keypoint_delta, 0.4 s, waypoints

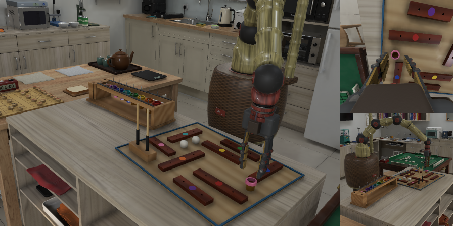R 277 518 860, -1 100 1, -76 -1 65, 49. Base. Camera 607, 2 38 92, 100 -5 0

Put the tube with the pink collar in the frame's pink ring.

R499533500501501500501501500
